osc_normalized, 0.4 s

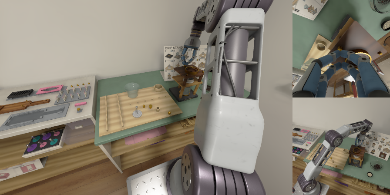R 842 -291 1040, -19 24 -95, -77 -63 -1, 0, tips 18 -8 147, 18 5 145, -18 6 147, -18 -5 147. Head -18 43. Camera 313 164 1314, 70 -23 -68, -31 -95 0

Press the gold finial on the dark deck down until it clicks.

[0.005, -0.005, 0.127, 0.000, 0.000, 0.000, 1.00, 0.000, 0.000, 0.000, 0.000, 0.000, 0.000, 0.000, 0.000, 0.000, 0.000, 0.000, 0.000, 0.000, 0.000]
